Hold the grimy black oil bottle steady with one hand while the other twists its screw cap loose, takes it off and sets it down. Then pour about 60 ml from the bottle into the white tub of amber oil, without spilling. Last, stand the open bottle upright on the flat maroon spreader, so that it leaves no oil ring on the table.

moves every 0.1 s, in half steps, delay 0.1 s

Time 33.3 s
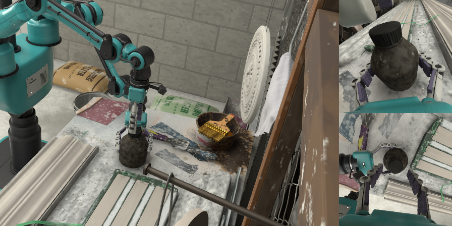C534 R495703538500600500483500401072e404618590 L496733536502534406400500498098e433652652

hold
hold
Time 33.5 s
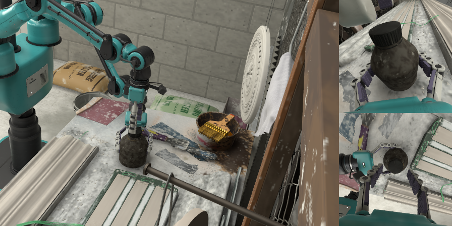C534 R495703538500600500483500401072e404618590 L496733536502534406400500498098e433652652

hold
R497508503
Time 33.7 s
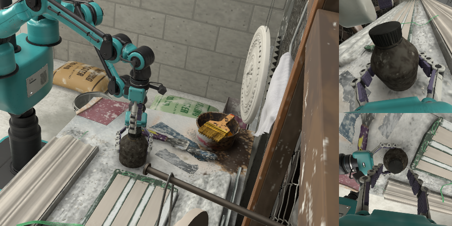C534 R495703538500600500483500401072e404618590 L496733536502534406400500498098e433652652

R497520503500500500495
R497530503
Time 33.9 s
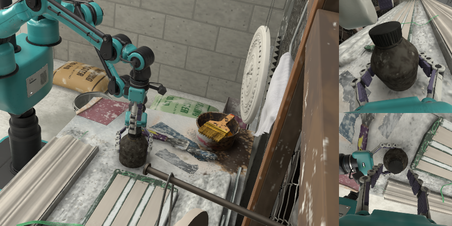C534 R495705538500600500483500401072e404618590 L496733536502534406400500498098e433652652

R499530501500500500491
R499524501
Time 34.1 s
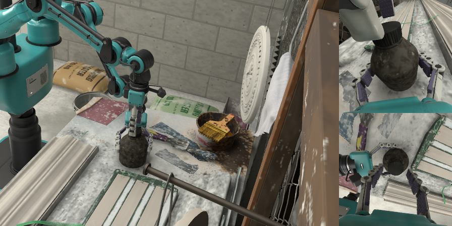C534 R495708538500600500483500401063e405619590 L496733536502534406400500498098e433652652

R499514501
R497506503
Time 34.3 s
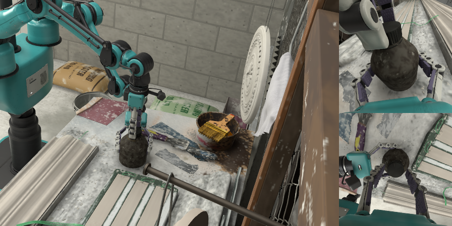C534 R495710538500600500483500401063e405620590 L496733536502534406400500498098e433652652

hold
hold
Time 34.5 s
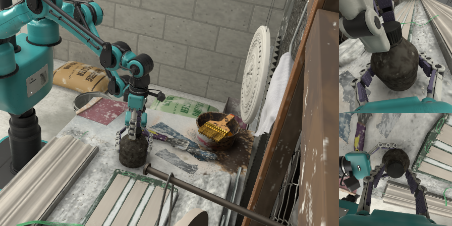C534 R495710538500600500483500401063e405620590 L496733536502534406400500498098e433652652

R500496503499500499470
hold
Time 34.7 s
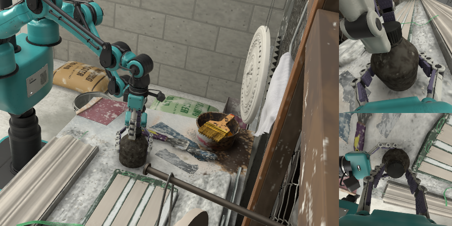C534 R495710538500600500483500401063e405620590 L496733536502534406400500498098e433652652

hold
hold
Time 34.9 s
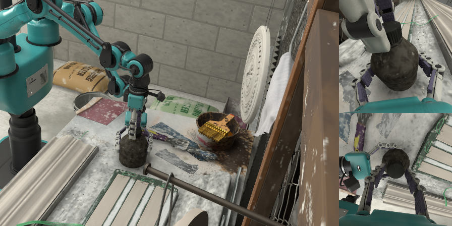C534 R495710538500600500483500401046e405619590 L496733536502534406400500498098e433652652

hold
hold
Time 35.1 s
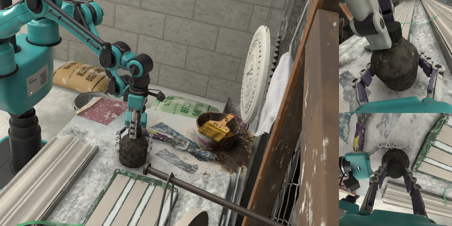C534 R495710538500600500483500401046e405619590 L496733536502534406400500498098e433652652

R497496503500498500500
R497496503500486500500
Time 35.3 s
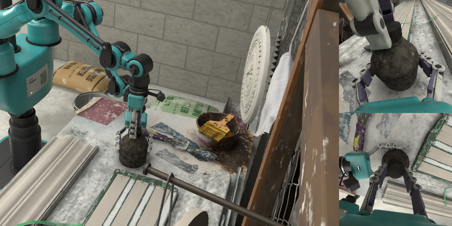C534 R495710538500600500483500401046e405619590 L496733536502534406400500498098e433652652

R497494503500470500500
R497494503501444501500
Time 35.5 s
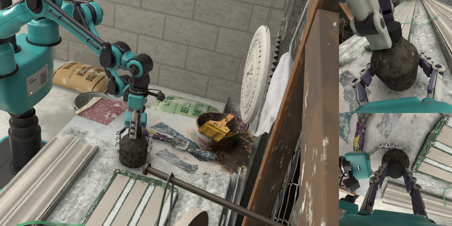C534 R495710538500600500487500401046e405619590 L496733536504534406400500495098e433651652

R497494503500418500500
R497494503500392500500
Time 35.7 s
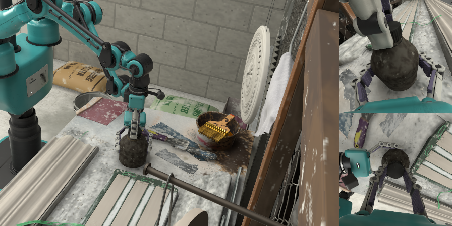C534 R495710538500600500506500400046e405619590 L496733536505534406400500494098e432651651

R499494504500374500500
R499494504501364501500
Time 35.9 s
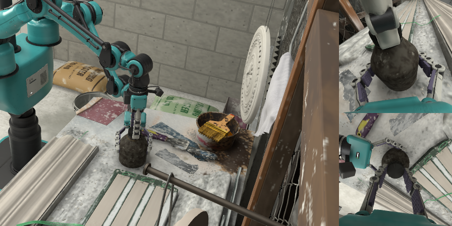C534 R495710538500600500548500413046e405619590 L495733536502534406400500498098e433652652

R500494503501362501500
R499494504500362500500
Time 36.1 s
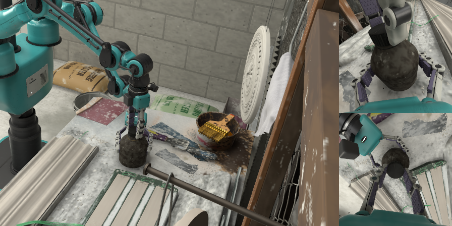C534 R495710538500600500572500431046e405619590 L496733536502534406400500498098e433652652

R497494503500364500500
R497494503500364500500
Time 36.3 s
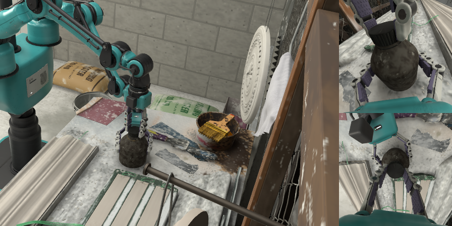C534 R495710538500600500596500473046e405619590 L496733536502534406400501498098e433652652

R497494503500364500500
R497494503500364500500
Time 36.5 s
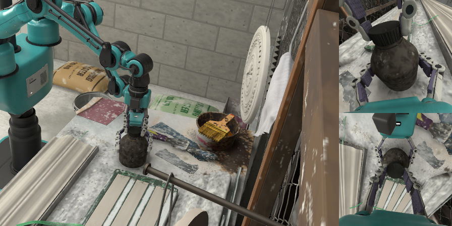C534 R495710538500600500600500503046e405619590 L496733536502534406400501498098e433652652

R497494503500364500500
R497494503499362501500
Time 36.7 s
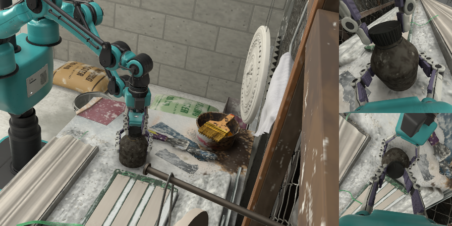C534 R495710538501600500591499541046e405619590 L495733536502534406400501498098e433652652

R497494503499362501500
R497494503499362501500
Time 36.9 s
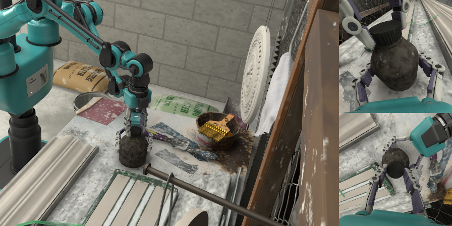C534 R495710538500600500561500580046e405619590 L495733536502534406400501498098e433652652

R497494503500364500500
R497494503500364500500
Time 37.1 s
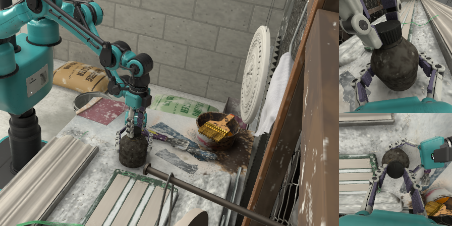C534 R495710538500600500535500594046e405619590 L495733536502534406400501498098e433652652

R497494503500364500500
R497494503500364500500
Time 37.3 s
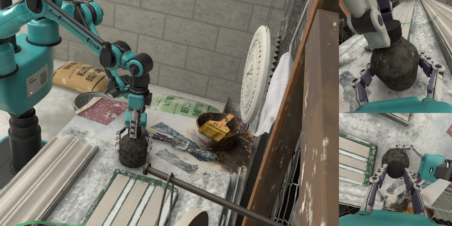C534 R495710538500600500496500600046e405619590 L495733536502534406400501498098e433652652

R497494503500364500500
R497494503500364500500
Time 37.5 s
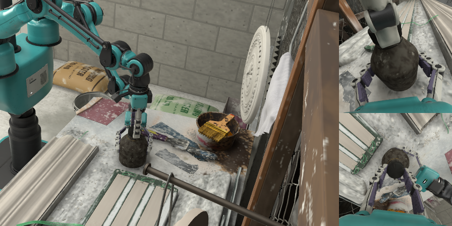C534 R495710538500600500458500591046e405619590 L495733536502534406400501498098e433652652

R497494503500364500500
R497494503500364500500
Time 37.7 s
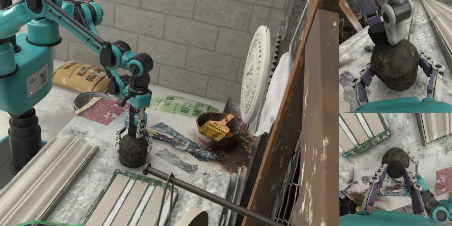C534 R495710538500600500426500568046e405619590 L495733536502534406400501498098e433652652

R497494503500362500500
R497494503500362500500
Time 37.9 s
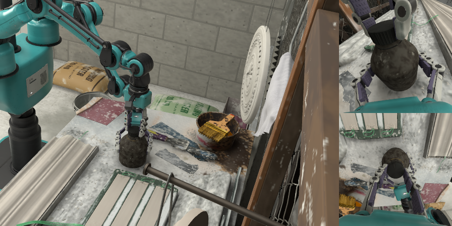C534 R495710538500600500406500534046e405619590 L495733536502534406400501498098e433652652

R497494503500366500500
R497494503500376500500
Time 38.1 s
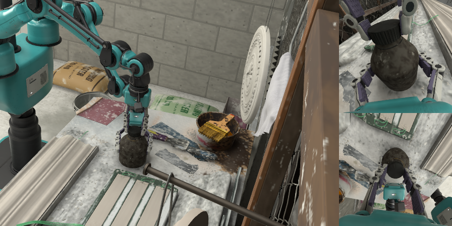C534 R495710539500600500400500495046e405619590 L496733536502534406400500498098e433652652

R499492501500392500500
R499488501500416500500
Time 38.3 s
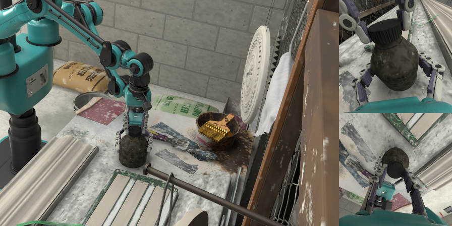C534 R495709538500600500407500462046e405619590 L496733536502534406400500498098e433652652

R499482501500440500500
R499484501500464500500
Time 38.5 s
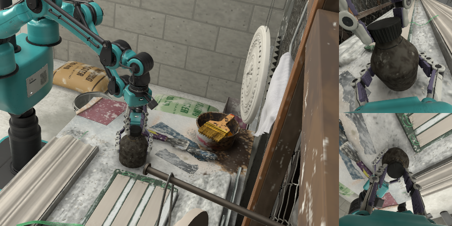C534 R495708538500600500417500444046e405619590 L496733535502534406400500498098e433652652

hold
hold
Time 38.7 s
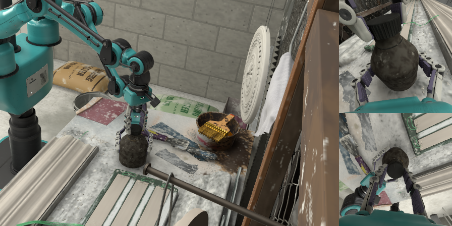C534 R495708538500600500421500439046e405619590 L496733535502534406400500498098e433652652

hold
hold
R497478503
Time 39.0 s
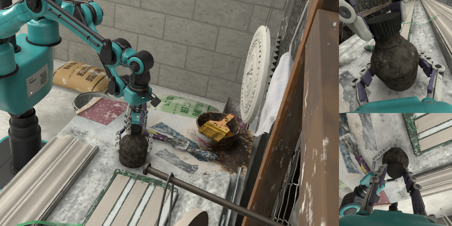C534 R495707538500600500421500438046e405619590 L496733535502534406400500498098e433652652

R492460500
R470454486500502500500
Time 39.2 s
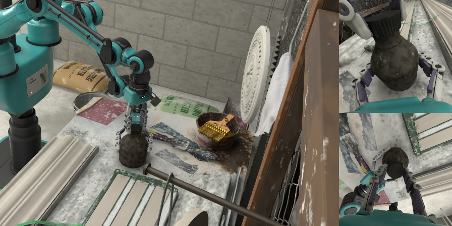C534 R495705538500600500421500438046e404618590 L496733535502534406400500498098e433652652

R443462468
R418478448499504499500
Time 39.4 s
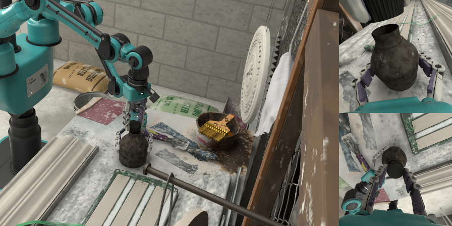C534 R491702536500600500421500439046e402615590 L496733535502534406400500498098e433652652

R402492438499506499500
R400514437500506500500
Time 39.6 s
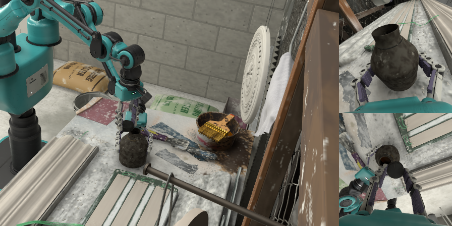C534 R484701531501600500420500440046e397611589 L496733535502534406400500498098e433652652

R406538443499508501500
R424568453
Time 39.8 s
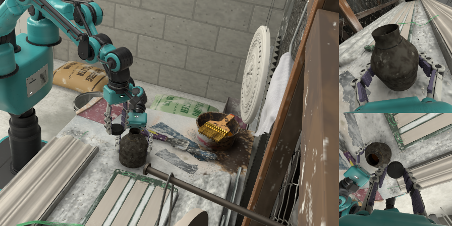C534 R476704526501600500419501441046e393609587 L496733535502534406400500498098e433652652

R442594466499506501500
R458610475500506500500
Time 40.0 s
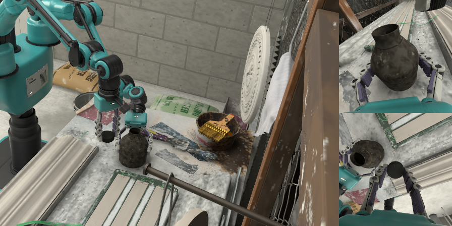C534 R470711522501600500418500443046e393610585 L496733535502534406400500498098e433652652

R468616482
R478610488500504500500
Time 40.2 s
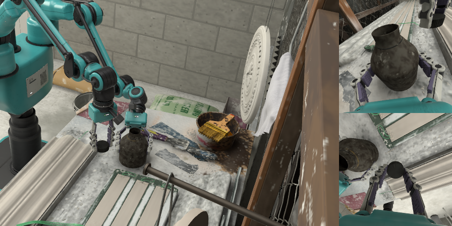C534 R467721520501600500417501444046e394613582 L496733535502534406400500498098e433652652

R487598496
R494578500
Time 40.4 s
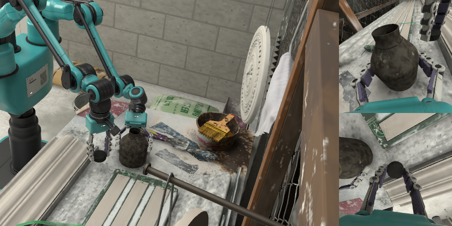C534 R466731519501600500417501445046e396617579 L496733535502534406400500498098e433652652

R497560503
R500544503
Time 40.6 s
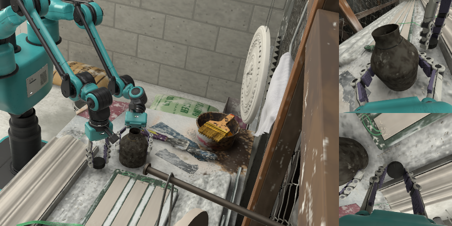C534 R466737519501600500416500445046e398620578 L496733535502534406400500498098e433652652

R500532503500500500518
R500518503
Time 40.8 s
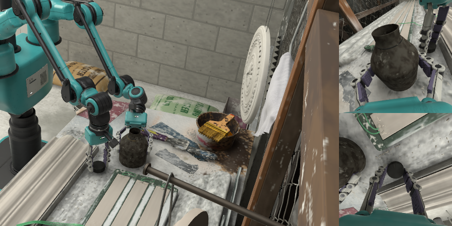C534 R466740519501600500416500445048e399622577 L496733535502534406400500498098e433652652

hold
hold
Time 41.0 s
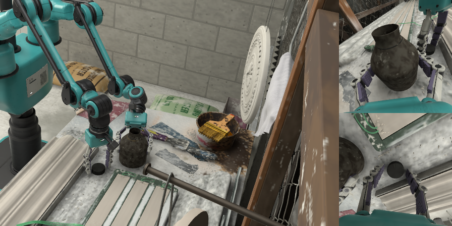C534 R466741519500600500416500445064e399623577 L496733535502534406400500498098e433652652

hold
hold
R499476501 L508480510501498499500
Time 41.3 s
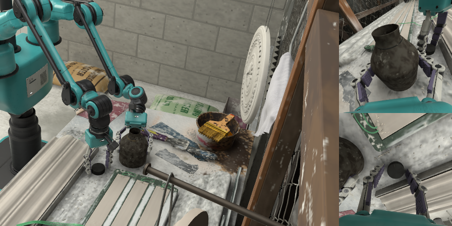C534 R466741519501600500416500445064e399623577 L496733535502534406400500498098e433652652

R499454501 L516460518504496496500
R494424500500502500500 L530432530507494493500
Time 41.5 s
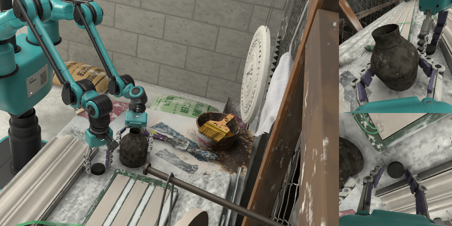C534 R466739519500600500416500445064e398622577 L497731536503535406400501497098e433650652

R489404498 L539412540509492490500
R475388489500506500500 L552400550512490489500
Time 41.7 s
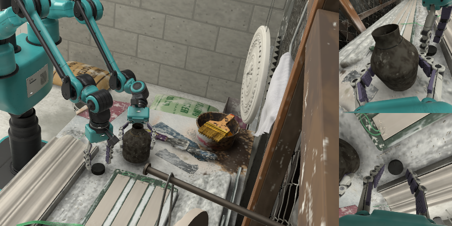C534 R465732519500600500416500446064e396618579 L500725539506537407400504495098e432643655

R464384481500510500500 L564402560515488486500
R456390474500512500500 L580422572518486484500
